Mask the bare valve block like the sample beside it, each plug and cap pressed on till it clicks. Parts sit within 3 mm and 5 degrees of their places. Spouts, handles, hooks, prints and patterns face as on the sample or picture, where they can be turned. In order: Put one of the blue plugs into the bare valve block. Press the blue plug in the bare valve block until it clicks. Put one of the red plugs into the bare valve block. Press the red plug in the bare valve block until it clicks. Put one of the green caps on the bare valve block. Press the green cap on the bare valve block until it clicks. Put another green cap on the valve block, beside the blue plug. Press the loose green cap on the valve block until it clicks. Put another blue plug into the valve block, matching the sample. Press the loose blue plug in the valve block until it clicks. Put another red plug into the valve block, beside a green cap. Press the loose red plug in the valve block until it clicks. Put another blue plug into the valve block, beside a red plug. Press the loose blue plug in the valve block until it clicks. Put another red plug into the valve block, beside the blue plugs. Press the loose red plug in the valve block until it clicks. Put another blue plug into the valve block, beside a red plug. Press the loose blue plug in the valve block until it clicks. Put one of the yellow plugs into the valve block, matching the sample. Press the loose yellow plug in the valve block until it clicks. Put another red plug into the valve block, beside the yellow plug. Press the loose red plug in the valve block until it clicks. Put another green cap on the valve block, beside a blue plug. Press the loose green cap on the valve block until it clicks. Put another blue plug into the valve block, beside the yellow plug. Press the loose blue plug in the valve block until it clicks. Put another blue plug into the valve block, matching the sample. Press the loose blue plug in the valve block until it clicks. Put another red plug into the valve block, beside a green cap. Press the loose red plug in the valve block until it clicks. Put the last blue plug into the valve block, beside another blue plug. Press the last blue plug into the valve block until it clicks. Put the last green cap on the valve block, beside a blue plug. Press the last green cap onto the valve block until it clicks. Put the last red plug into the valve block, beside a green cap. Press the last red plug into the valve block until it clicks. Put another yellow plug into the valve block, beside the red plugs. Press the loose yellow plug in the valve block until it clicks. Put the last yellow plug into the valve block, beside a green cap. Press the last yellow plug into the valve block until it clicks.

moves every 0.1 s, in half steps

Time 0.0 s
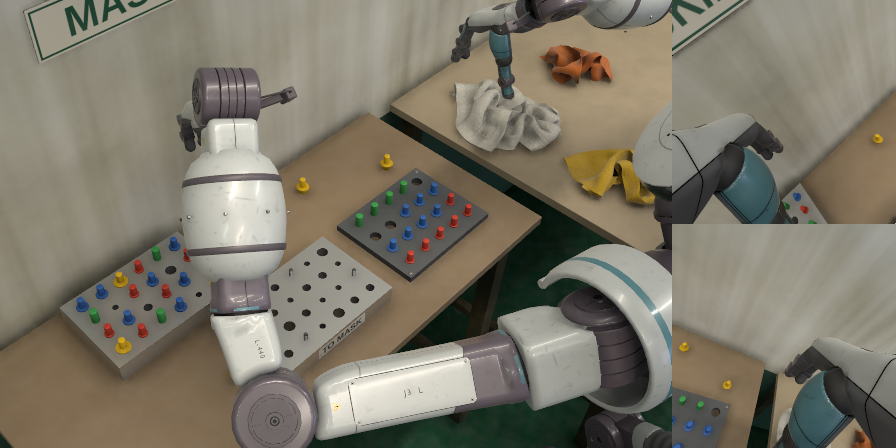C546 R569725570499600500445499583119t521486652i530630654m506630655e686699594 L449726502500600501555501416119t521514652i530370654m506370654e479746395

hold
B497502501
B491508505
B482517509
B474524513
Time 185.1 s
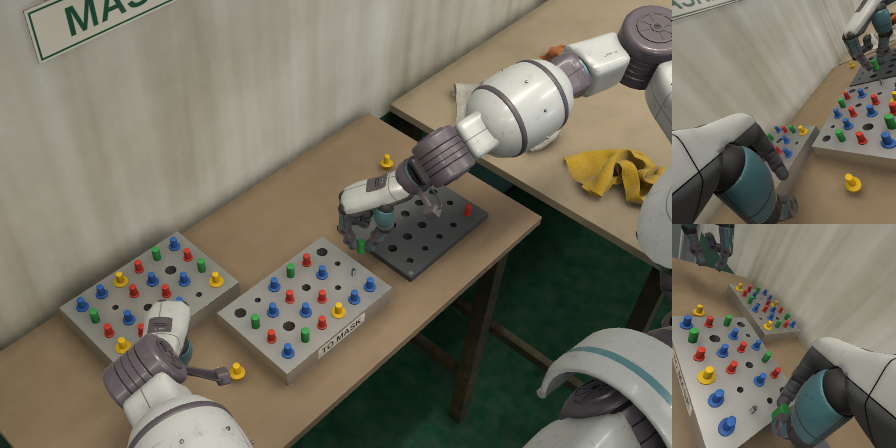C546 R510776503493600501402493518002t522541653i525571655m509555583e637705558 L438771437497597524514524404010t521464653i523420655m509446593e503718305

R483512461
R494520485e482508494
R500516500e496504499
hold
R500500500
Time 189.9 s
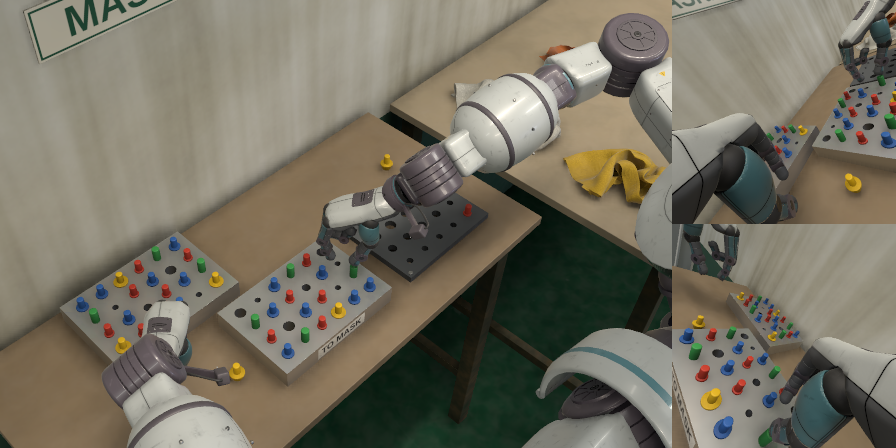C546 R502777498487599502402487518012t522535654i523580655m508554593e630707557 L437771437497597524514524404010t521464653i523420655m509446593e503718305

R502498499t500501500
hold
R503500503
R516492512
R534482526
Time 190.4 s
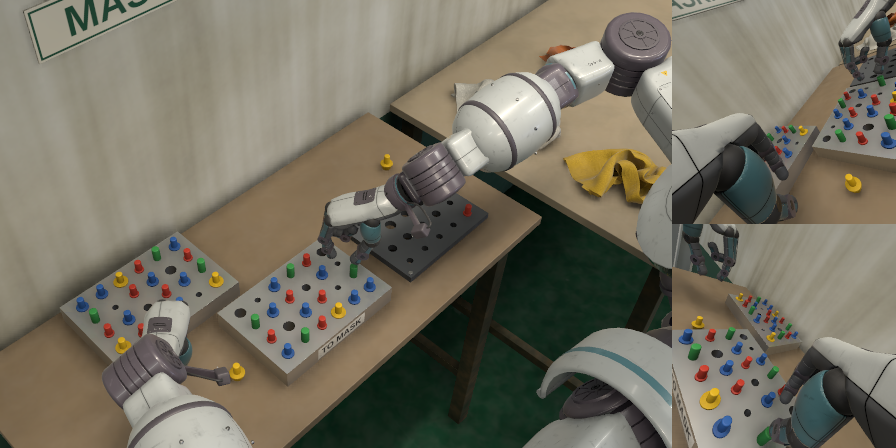C546 R504777499486599502403486518011t522535654i523580655m508554593e632707557 L437771437497597524514524404010t521464653i523420655m509446593e503718305

R559484544499500498500e573490524
R580492561e595496529
R591500569499500496500e609498529
R593502569e612502524
R591500569499500496500e612500518
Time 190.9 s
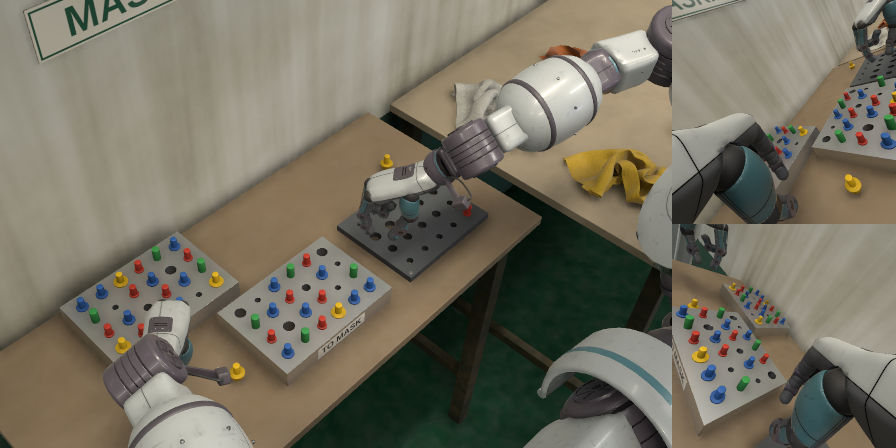C546 R523775514488599502402487518011t522535654i523580655m508554593e656706564 L438770437497597524514524404010t521464653i523420655m509446593e503718305

R591500569499500496500e615500513
R591500569499500496500
R590500567499500496500
R591502569498500494500e611510497
R590502567e611506491
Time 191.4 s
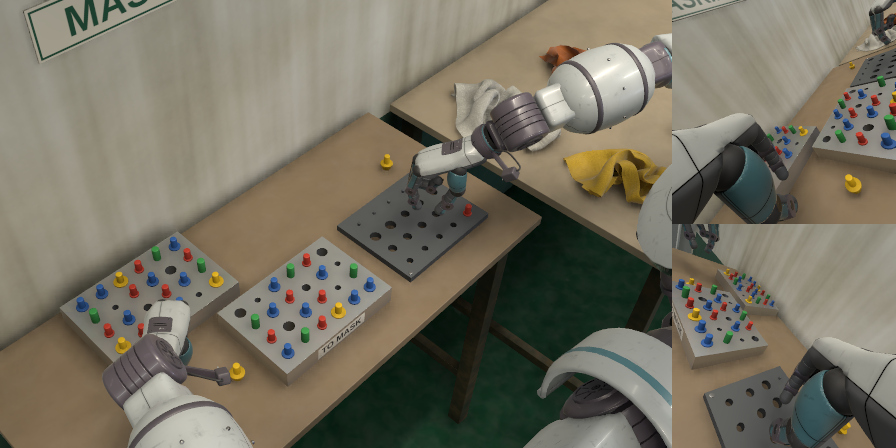C546 R547775531490599502402490518011t522535654i523580655m508554593e686708566 L438770437497597524514524404010t521464653i523420655m509446593e503718305

R588510566499500496500e607516488
R583522563499500496500e596526487
R570540554499500496500e576532488
R552552540499500496500e554532492
R528560521e524526498
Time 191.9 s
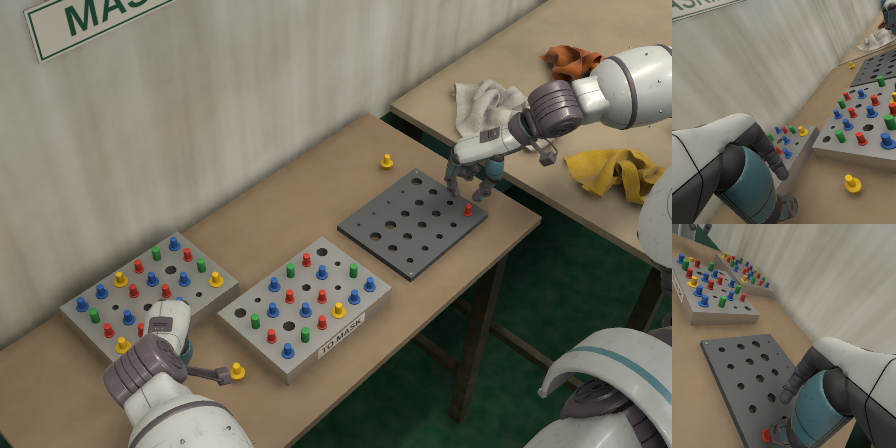C546 R567782546492600501402492518011t522536654i523580655m508554593e708715563 L438770437497597524514524404010t521464653i523420655m509446593e503718305

R511556510
R501544502
R500532500
R499518498
hold
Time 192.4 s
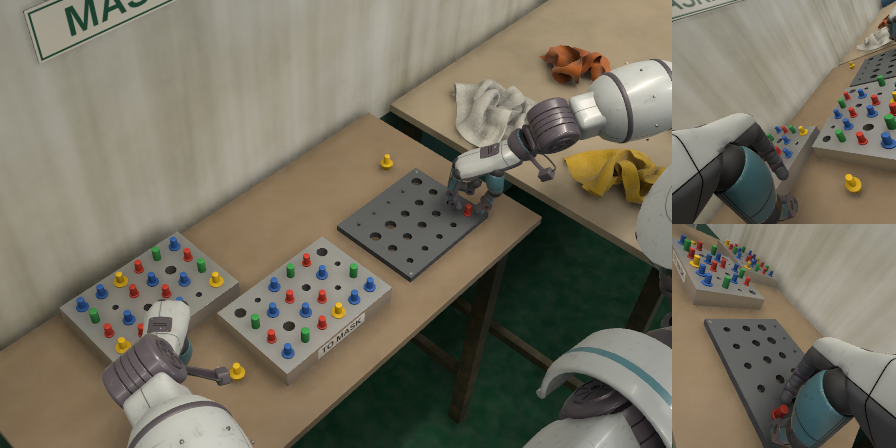C546 R568792547493600501402493518011t522536654i523580655m508554593e709719563 L438770437497597524514524404010t521464653i523420655m509446593e503718305

hold
R500500500
Rt500503499i500499500
Rt500506499i501496500
Rt500506500
Ri501496500
Rt500503500i500496500
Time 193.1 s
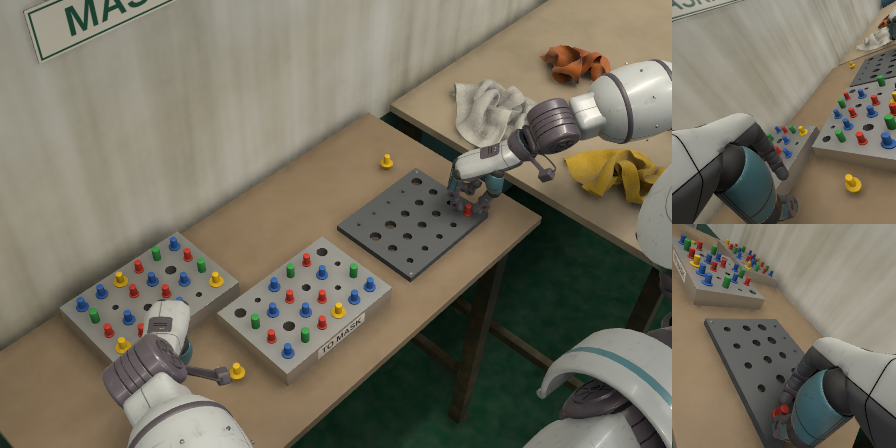C546 R568792547493600501402493518004t522541653i524576655m508554593e709719563 L438770437497597524514524404010t521464653i523420655m509446593e503718305

Rt500504500i500496500
Rt500504500i500496500
Rt499502500i500498500
Rt500502499i501497499m500500499
Rt500504498i501496498m500500496
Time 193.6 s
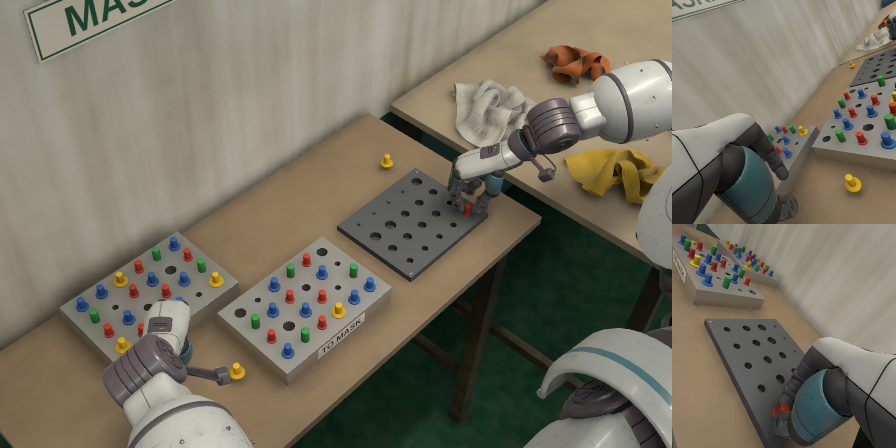C546 R568792547493600501402493518000t521543654i524574655m508554593e709719563 L438770437497597524514524404010t521464653i523420655m509446593e503718305

Rt501506498i501494498
Ri500495499m500500496
Rm500500496
R500494500t500505499m500500496
R500488500m500500496
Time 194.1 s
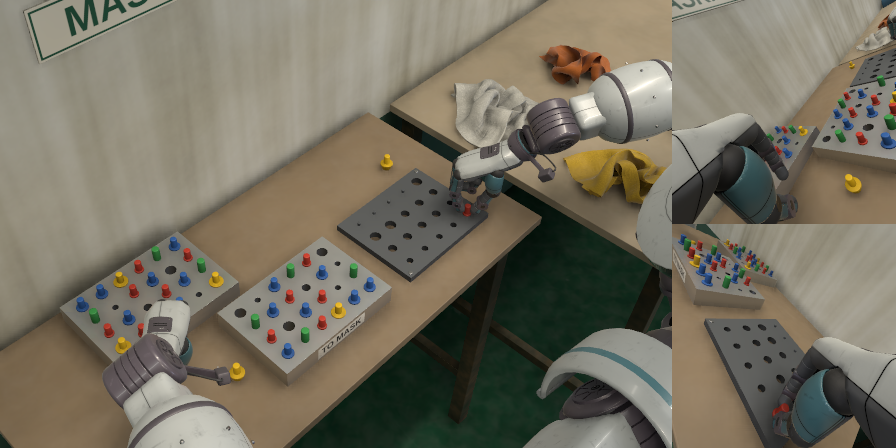C546 R568792547493600501402493518000t522544653i524573655m508554586e709719563 L438770437497597524514524404010t521464653i523420655m509446593e503718305

R500480500
R500474500
R500464500e501478496
R498454499
R483438490
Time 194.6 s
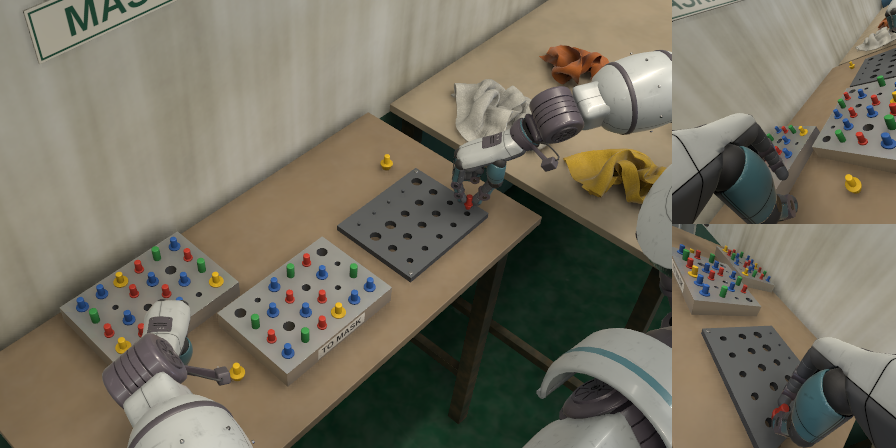C546 R568784547493600501402493518000t522544653i524573655m508554584e709715563 L438770437497597524514524404010t521464653i523420655m509446593e503718305

R463432477
R436444461e428456509
R416466450
R406484442
R404496441e382480508
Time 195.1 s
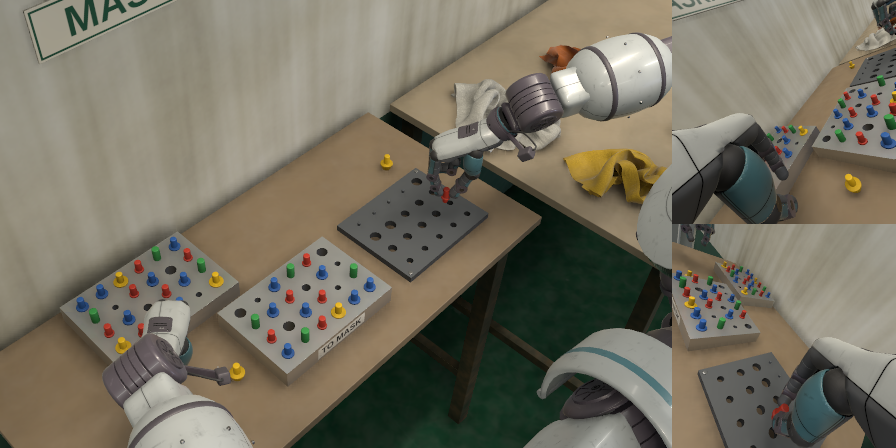C546 R551772537493600501402493518000t522544653i524573655m508554584e691707565 L438770437497597524514524404010t521464653i523420655m509446593e503718305

R404500441e383476502
R406500440e383478496
R406500440
R406500440
R404500441e388494482
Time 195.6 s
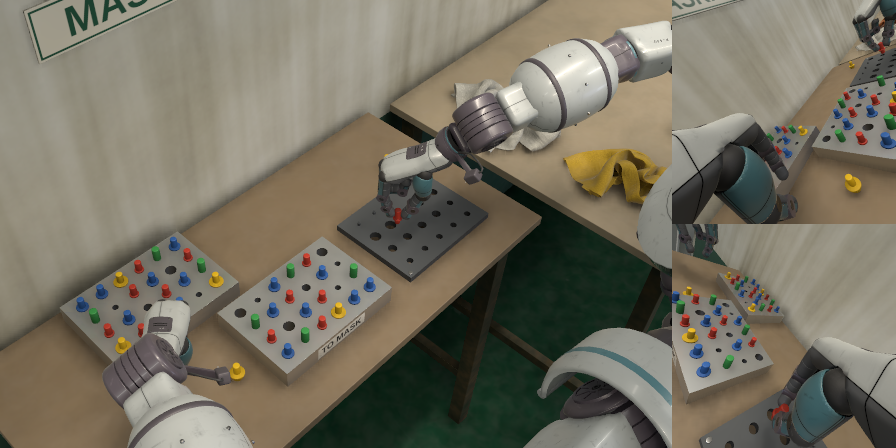C546 R527772521494600501402494518000t522544653i524573655m508554584e660703564 L438770437496597524514524404010t521464653i523420655m509446593e503718305

R406500440e390490475
R408502442e393492470
R413506444e399500469
R428520455
R448534468
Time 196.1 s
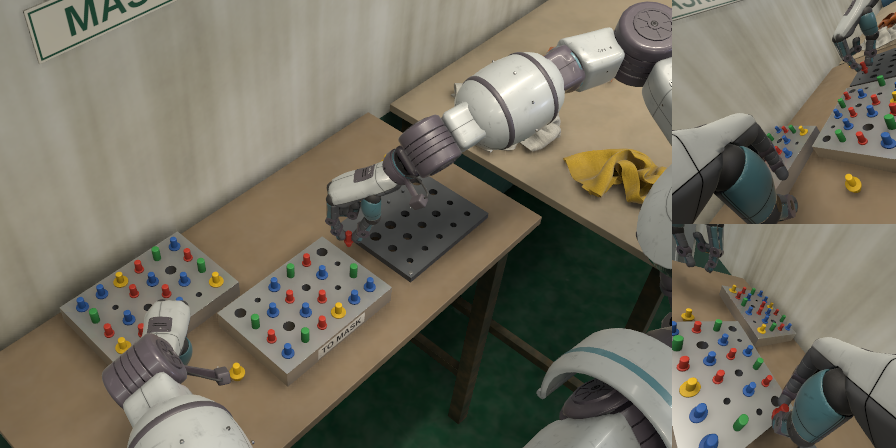C546 R504774507494600501402494518000t522544653i524573655m508554584e634702557 L438770436497597524514524404010t521464653i523420655m509446593e503718305

R473538484
R490532494
R500520500
hold
hold
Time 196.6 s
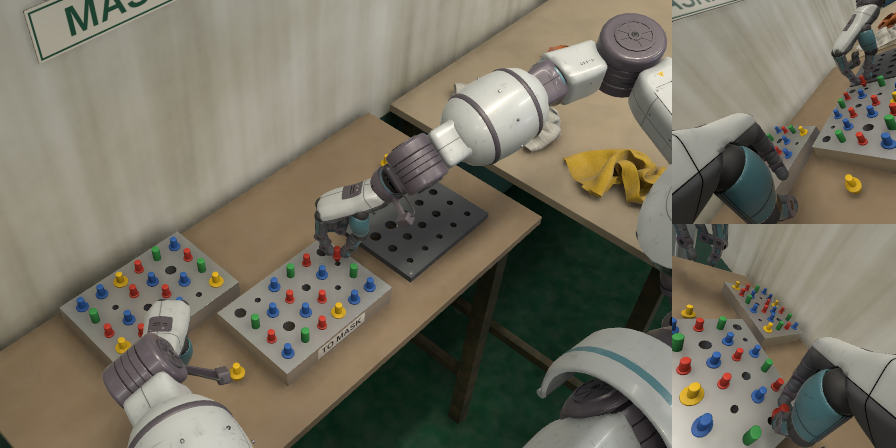C546 R500780505493600501402493518000t522544653i524573655m508554584e629707556 L438770437497597524514524404010t521464653i523420655m509446593e503718305

hold
R502506501
R502510501
R502514499e498500499
R500514500
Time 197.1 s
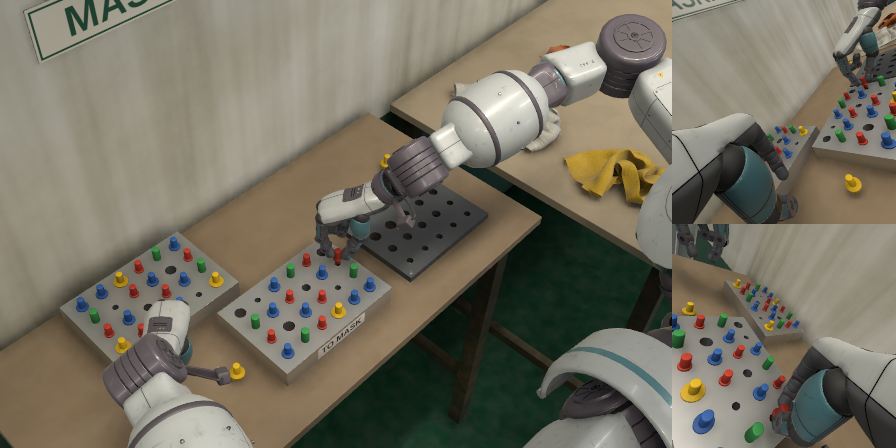C546 R501783505493600501402493518000t522544653i524573655m508554584e629707556 L438770437497597524514524404010t521464653i523420655m509446593e503718305

R499516498
R500514500
hold
hold
hold
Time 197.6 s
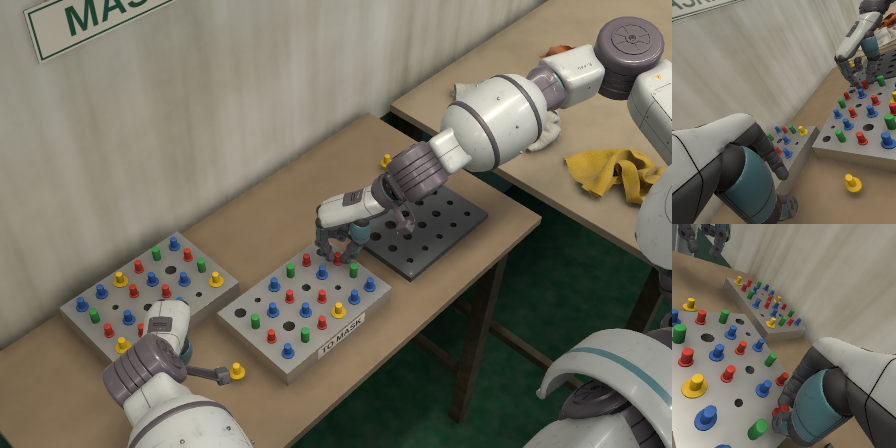C546 R501785505493600501402493518000t522544653i524573655m508554584e629709556 L438770437497597524514524404010t521464653i523420655m509446593e503719305

Rt501504499i501496499m500500499
Rt500501500i500499500
Rt500499500i500501500m500500501
Rm500500501
Rt500499500i500501500
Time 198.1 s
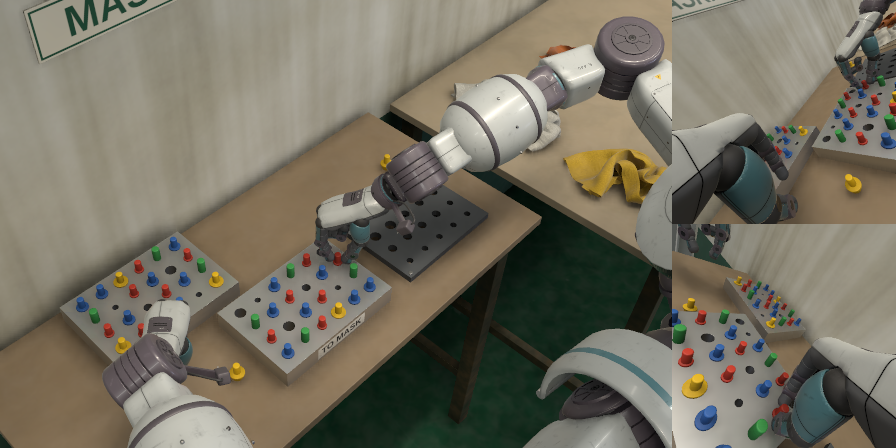C546 R501785505493600501402493518001t522542653i524574655m509554584e629709556 L438770437497597524514524404010t521464653i523420655m509446593e503719305

Rt500499500i500501500
Rt500497500i499503500
Rt500494500i499506500m500500502
Ri499505500m500500503
hold
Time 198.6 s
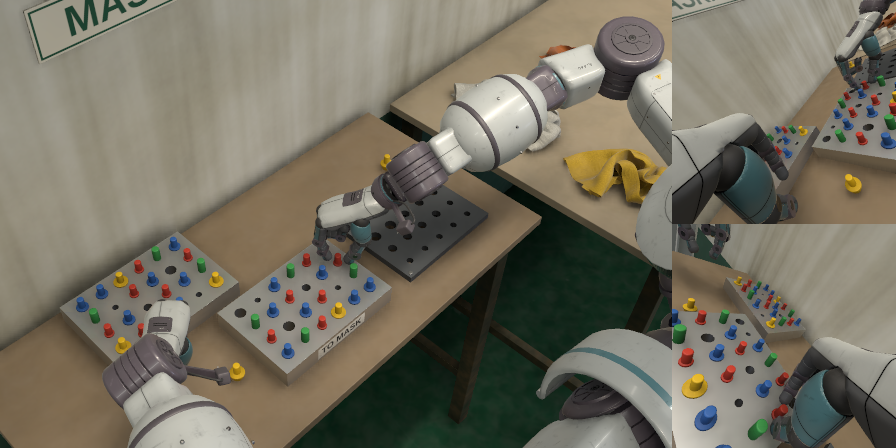C546 R501785505493600501402493518010t521537653i523579655m509554587e629709556 L438770437497597524514524404010t521464653i523420655m509446593e503719305

Rm500500503
Rm500500503
R500498500
R498476501501500504500m500500503
R494456502502500508500m500500503
R480462503503500510500
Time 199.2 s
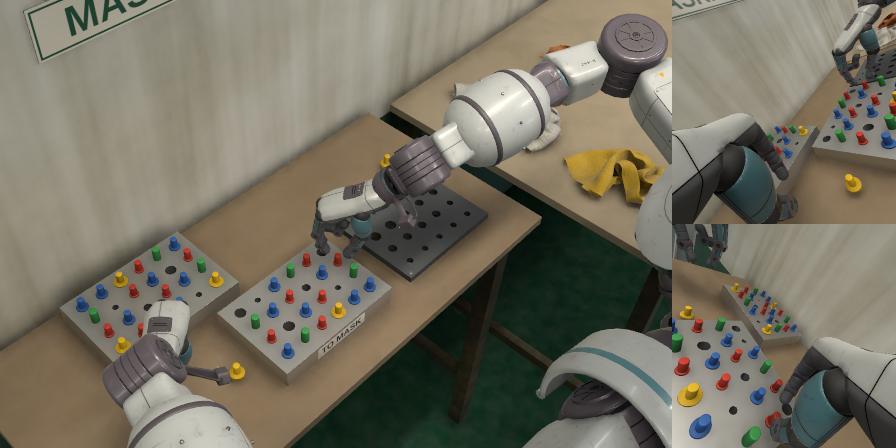C546 R500779505490599502402489518010t521536653i523580655m509554592e630707556 L438770437497597524514524404010t521464653i523420655m509446593e503719305

R470484504503500510500m500500502e488498495
R474510505
R488524503
R502534499
R504536499
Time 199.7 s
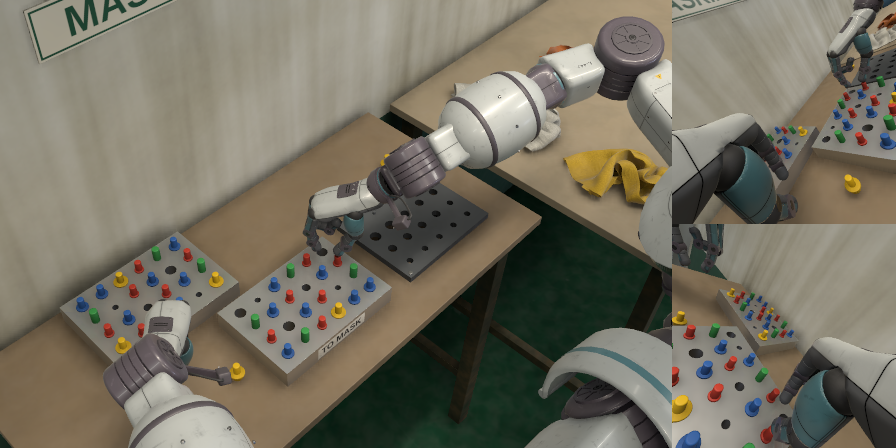C546 R496780505486599502403486518007t521540652i523580655m509554593e628708556 L438770436496597524514524404010t521464653i523420655m509446593e503718305

R502538501
R497532503t501495502
R493510504t501493502e498500499
R489490505t501492503e499486496
R492486502t501492502
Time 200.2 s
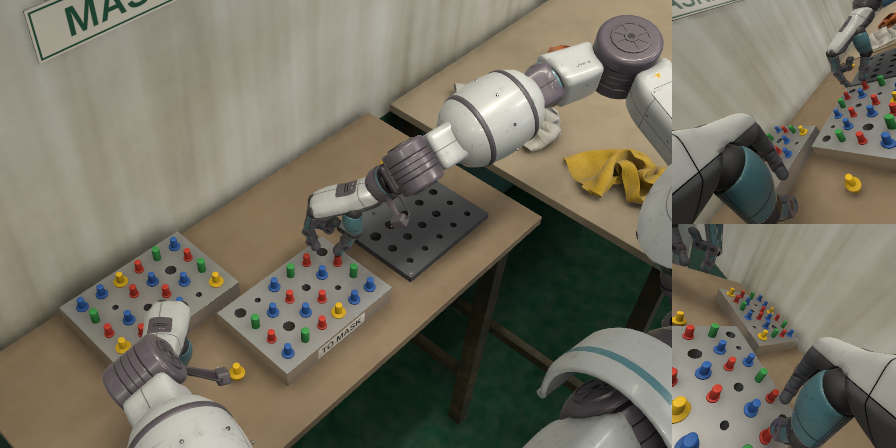C546 R495779506487599502402487518011t521535654i523580655m509554593e628707556 L437771437497597524514524404010t521464653i523420655m509446593e503718305

Rt501495501
Rt500501500
Rt500503499
R499498504
R505492517
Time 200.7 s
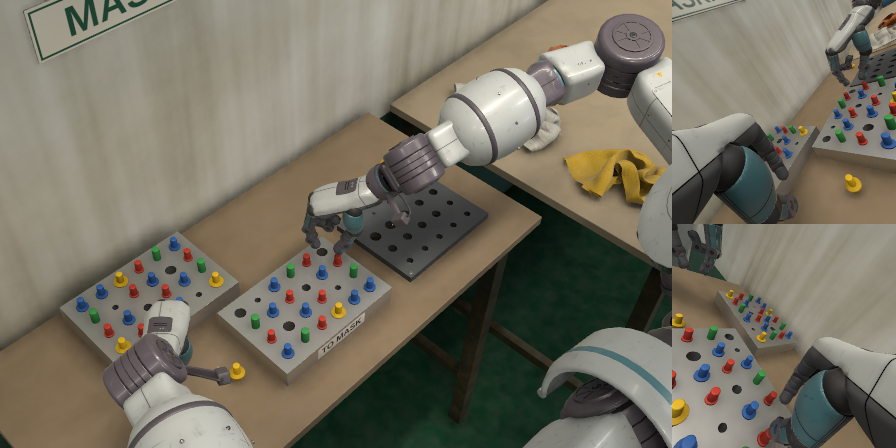C546 R495778506486599502403486518011t522536653i523580655m509554593e628707556 L438770437497597524514524404010t521464653i523420655m509446593e503718305

R514482538
R528484567499500498500
R537494592e562500523
R540502603497500497500e571502525
R540502603e568502521
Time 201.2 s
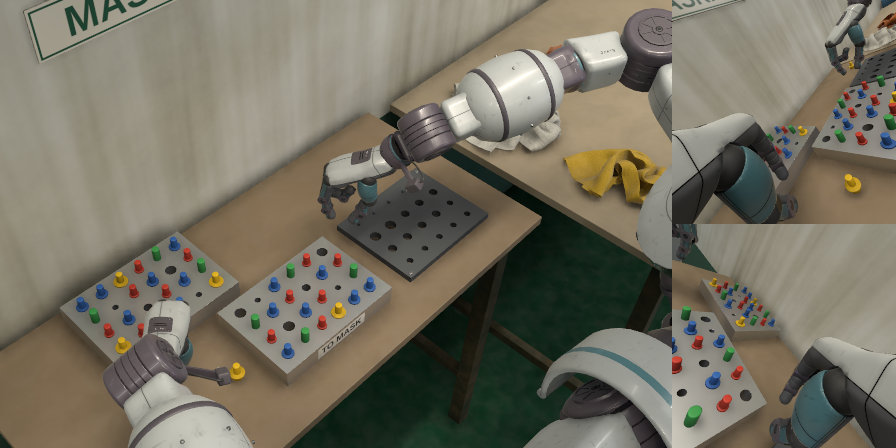C546 R503776526488599502402488518011t522536653i523580655m509554593e641707560 L438770437497597524514524404010t521464653i523420655m509446593e503718305

R540498603499500498500
R540500603501500498500
R540500603499500496500e556510514
R540500603499500496500e551508511
R540500603e551514511
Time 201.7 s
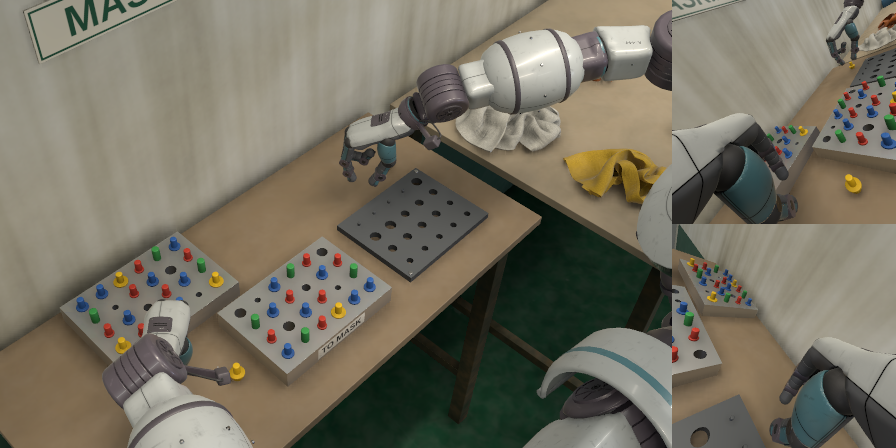C546 R514776553490599502402490518011t522536653i523580655m509554593e656709565 L438770437497597524514524404010t521464653i523420655m509446593e503718305

R539502601499500498500e546518511
R539502601499500496500e539518508
R538502597e537516507
R536506590e529520507
R531510579499500498500e526518505
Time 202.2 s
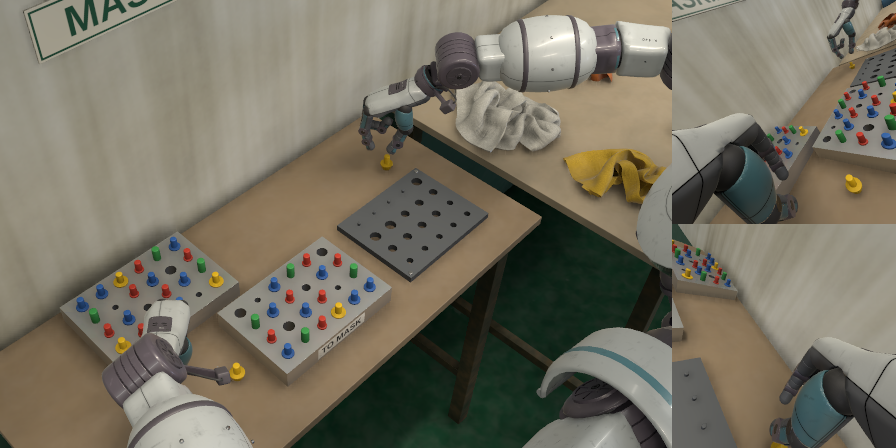C546 R524776578492600501402492518011t522536653i523580655m509554593e667713567 L438770437496597524514524404010t521464653i523420655m509446593e503718305

R524524560
R516530543
R509528525
R505524511
R501514502
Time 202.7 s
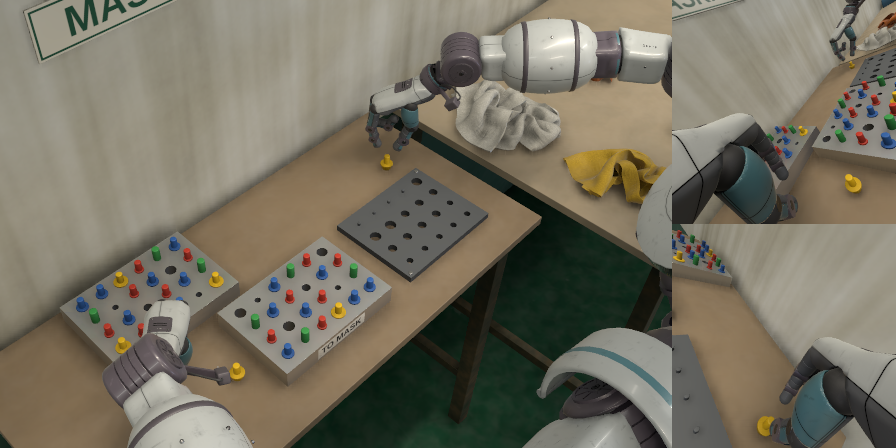C546 R527783586493600501402493518011t522536653i523580655m509554593e669719568 L438770437497597524514524404010t521464653i523420655m509446593e503718305

hold
hold
hold
R500518500
R502534499
R502542499e496508501
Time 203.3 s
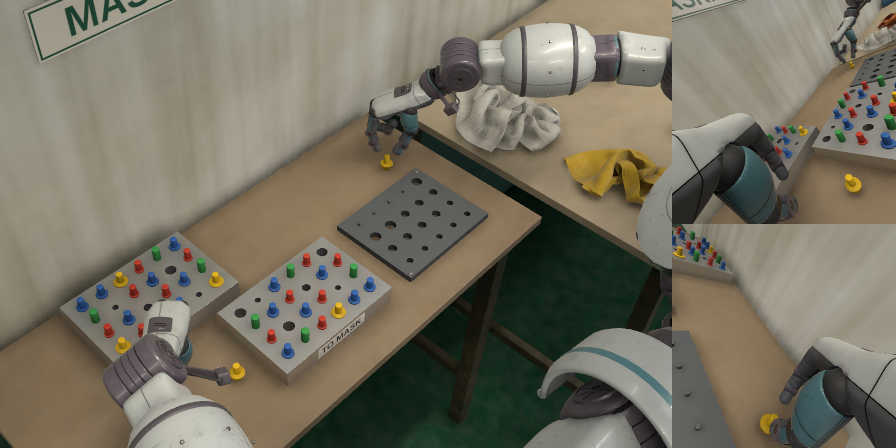C546 R527786586493600501402493518011t522536653i523580655m509554593e669721568 L438770437497597524514524404010t521464653i523420655m509446593e503718305

R500534500e498506501
R499526498
R500520500
R500510500
hold
